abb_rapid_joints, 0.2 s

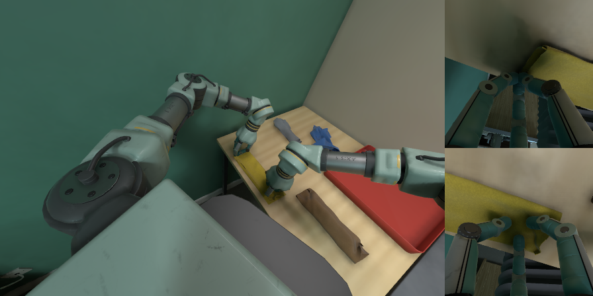R joints 91 2 -117 100 -116 70 23, 412 63 17, 3 6 -100, -54 -84 -7, 25, tips 0 -21 147, 18 10 147, -18 10 147. L joints 84 36 -108 82 -118 109 -48, 467 278 21, -36 15 -92, 47 -82 -32, 0, tips 0 6 148, 6 -4 149, -6 -3 149. Torso joints 361. Base. Camera 85 51 591, 49 41 -77, 64 -77 0
T_ROB_R: MoveAbsJ [91.5,2.1,-116.9,99.9,-115.7,70.4,22.7], vmax, fine, tool0;
T_ROB_R: g_MoveTo 25.2;
T_ROB_R: Set_thumb [0.0,-20.9,146.7];
T_ROB_R: Set_index [17.8,10.3,146.6];
T_ROB_R: Set_middle [-17.5,10.2,146.7];
T_ROB_L: MoveAbsJ [84.1,36.0,-107.6,81.7,-118.1,109.0,-47.9], vmax, fine, tool0;
T_ROB_L: g_MoveTo 0.0;
T_ROB_L: Set_thumb [0.0,5.9,148.1];
T_ROB_L: Set_index [5.6,-3.9,148.7];
T_ROB_L: Set_middle [-5.6,-3.4,149.0];
Set_torso [361.4];
Set_base [0.0,0.0,0.0];

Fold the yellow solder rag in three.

T_ROB_R: MoveAbsJ [91.5,2.2,-116.8,100.0,-115.6,70.5,22.7], vmax, fine, tool0;
T_ROB_R: g_MoveTo 29.5;
T_ROB_R: Set_thumb [0.0,-20.7,146.6];
T_ROB_R: Set_index [22.2,14.8,149.3];
T_ROB_R: Set_middle [-17.6,11.1,146.8];
T_ROB_L: MoveAbsJ [84.6,36.1,-107.7,82.0,-118.0,109.5,-48.1], vmax, fine, tool0;
T_ROB_L: g_MoveTo 7.6;
T_ROB_L: Set_thumb [0.0,-7.3,141.2];
T_ROB_L: Set_index [-11.8,6.8,137.3];
T_ROB_L: Set_middle [11.8,7.1,137.5];
